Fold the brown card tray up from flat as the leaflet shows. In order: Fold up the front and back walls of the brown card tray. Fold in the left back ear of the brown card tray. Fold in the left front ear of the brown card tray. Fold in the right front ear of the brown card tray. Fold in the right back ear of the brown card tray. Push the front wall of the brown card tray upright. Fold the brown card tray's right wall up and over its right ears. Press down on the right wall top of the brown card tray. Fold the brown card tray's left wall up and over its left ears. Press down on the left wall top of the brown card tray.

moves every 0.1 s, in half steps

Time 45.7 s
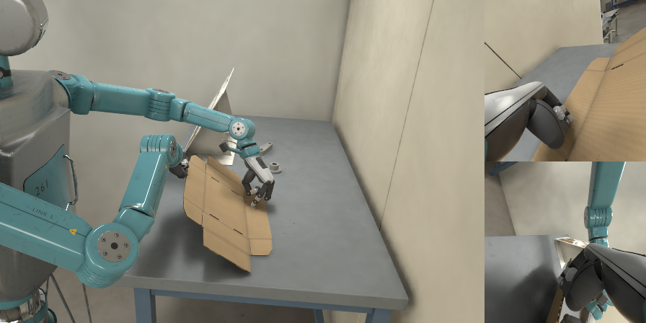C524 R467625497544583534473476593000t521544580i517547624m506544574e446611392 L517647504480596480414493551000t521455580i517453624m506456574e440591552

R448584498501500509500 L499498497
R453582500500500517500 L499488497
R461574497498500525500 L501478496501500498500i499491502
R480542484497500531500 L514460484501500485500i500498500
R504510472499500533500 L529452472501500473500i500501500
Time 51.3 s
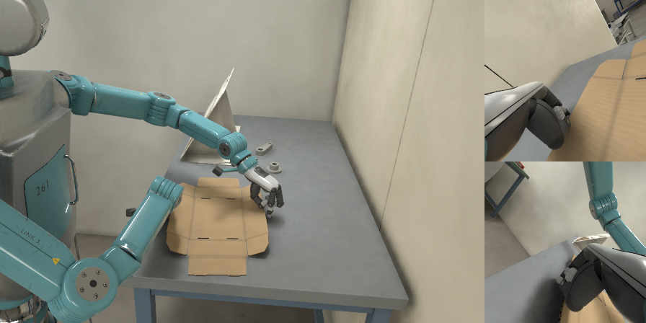C524 R457648486505594533486468594000t521544580i517547624m506544574e438622381 L526647490519596482418526551000t521456580i518452625m506456574e440594551

R507490505 L474492495
R517478500 L484482498
R522472499501500498500 L481474500501500503500
R525470501500500494500t500501500 L475472499500500506500
R532472501501500492500i499502501 L469474497499500510500i500503499
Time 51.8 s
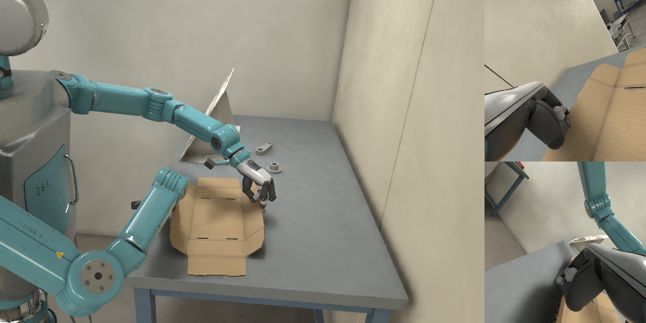C524 R461642487506594533484468594000t521544580i518547624m506544574e441619383 L521642490517597482417524551000t521455580i517449626m506456574e437592556

R540476501500500489500 L463478497500500513500i500504499
R544480501500500487500 L458482498500502513500i500505498
R547486500500502487500 L456490497500502513500
R543494498500502487500i500501500 L460496494500502513500i500505499
R528500487 L470502483499504508500i500505499
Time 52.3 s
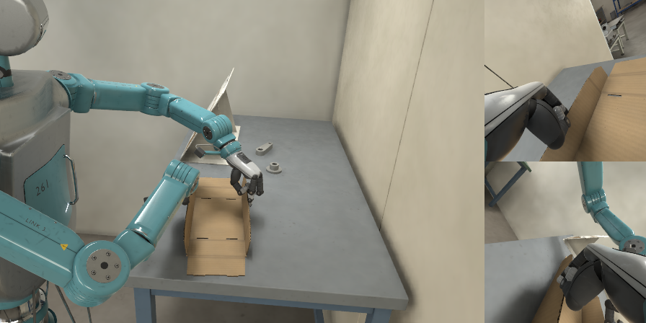C524 R471638487516593533481470593000t521545580i517548624m506544574e444615384 L511637489508598481416516551000t521455580i516448626m506456574e434589560

R512502472t500499500i500499500 L481504470499506504500
R500502458i500499500 L484506456499510504500i501508497
R497502448501502498500i499500500 L485504448499512504500e517500481
R497500444 L483504445497512503500i501507498e518500479
R497500444 L482502443497512501500i502509497
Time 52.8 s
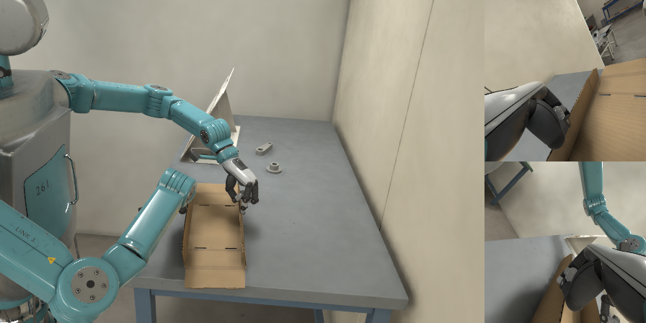C524 R470638475517593533482470594000t521544580i517547624m506544574e442616375 L507638477505598479420516558000t521455580i517450625m506456574e437589556

R496500446 L482502443497512501500i501508497
R497500448499500497500 L483504445497512501500
R498500453i499503501 L485502452497510503500
R501500462501502498500 L486502461499508504500
R510502478501502496500 L481504476499506504500
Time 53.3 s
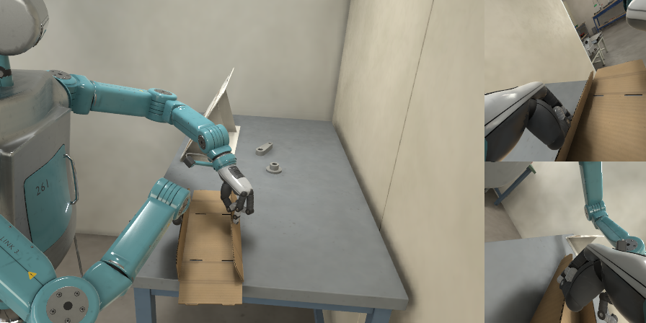C524 R469638464518593533482470594000t521544580i517549625m506544574e438616363 L504638466502597477425516564000t521456580i518454624m506456574e441591550

R520504490500500494500 L476506489500504506500
R530508498499500491500 L472510496499502510500
R534512499499502491500i500499500 L469514497499500510500
R532516501499502491500i500498500 L471516498499500508500
R525518501501500492500 L475518499501500509500i500503499
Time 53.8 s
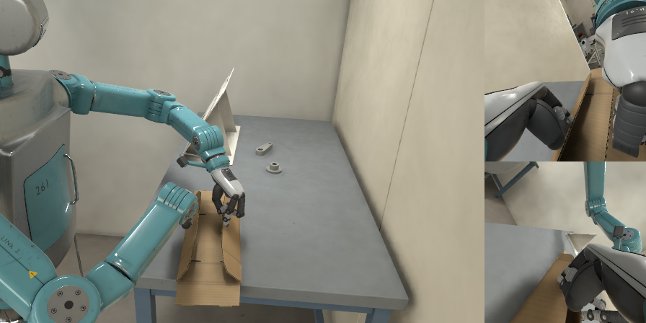C524 R475640464524591533479472594000t521544580i517549625m506544574e438616364 L497639465496597476424513564000t521456580i518454624m506456574e440592552

R520514499i500498499 L481520500
R514510497i500499500 L485520499i500502499
R511508498 Li500502499
R511506498498502499500 Li500502499
Ri500499500
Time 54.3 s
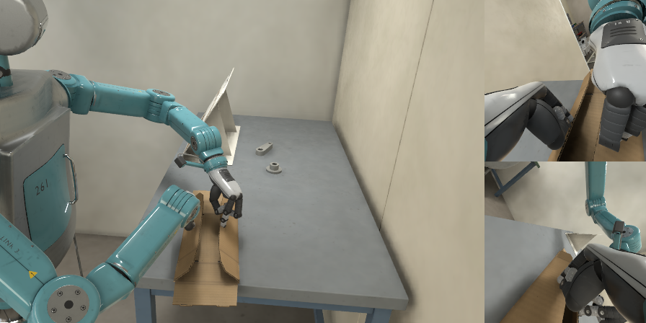C524 R476641464525591534479471593000t521544580i517548625m506544574e438616364 L496640465495597476424512564000t521456580i517454624m506456574e440592552

R508506496 L494516498501502503500
R493496495499502504500 L507506498501502498500i500501500
R478486496499502508500e504492489 L523496500502502494500
R463484497499500510500 L538492501501500490500i500501500e512490490
R454486498500500513500i500499500 L546490502500500487500i499500500
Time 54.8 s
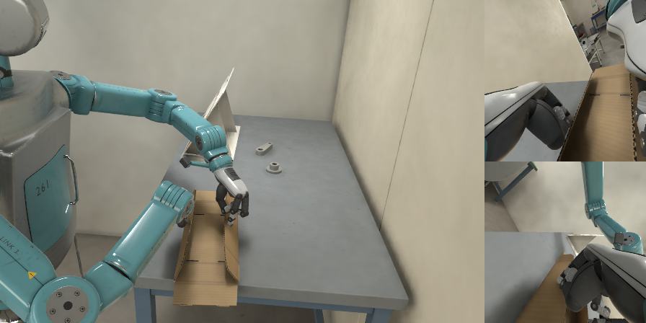C524 R471638463520592533481470594000t521544580i517547624m506544574e439615362 L502638465500597477425515565000t521456580i518454624m506456574e441591551

R448480498499500515500 L552482502501500485500i500499500
R448476498499500515500 L555476501500500487500
R465482498i500501500 L536480500499500491500
L515492501
R497498501
